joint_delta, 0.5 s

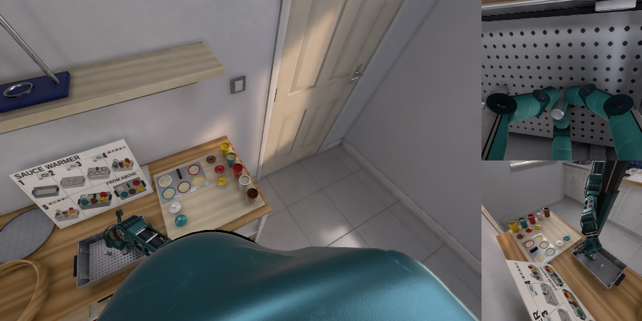R joints -35 17 70 31 -43 148, 441 333 894, 0 22 -97, -57 -80 -19, 7, tips 0 -12 151, 10 6 152, -10 6 152. Torso joints 836. Base. Camera 95 -32 1721, 52 -26 -82, -45 -89 0

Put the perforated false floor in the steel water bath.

R501500500503501498516t500493501i507504500m493504501 B500500500
